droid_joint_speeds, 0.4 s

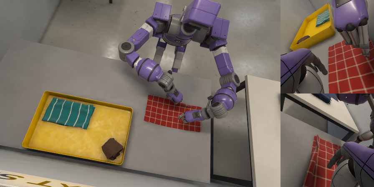R joints 125 33 -84 99 96 -60 -9, 525 14 895, -1 0 -100, 29 96 0, 40, tips 15 9 124, 15 84 125, 6 44 74, -10 40 66. L joints 111 30 -55 70 90 -81 -36, 633 107 904, 0 0 -100, -34 94 0, 40, tips 15 -9 124, 15 -84 125, 7 -44 74, -10 -40 66. Torso joints 291. Base. Camera 939 -240 1882, -38 4 -93, -20 97 12

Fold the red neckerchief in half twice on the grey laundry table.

[-0.12, -0.41, 0.12, -0.50, 0.31, -0.23, -0.85, 0.59, 0.000, 0.000, 0.000, 0.000, 0.000, 0.000, 0.000, 0.000, 0.000, 0.000, 0.000, 0.000, 0.26, -0.71, -0.03, -1.32, 0.12, -0.27, -1.18, 0.58, 0.000, 0.000, 0.000, 0.000, 0.000, 0.000, 0.000, 0.000, 0.000, 0.000, 0.000, 0.000, 0.001, 0.000, 0.000, 0.000]
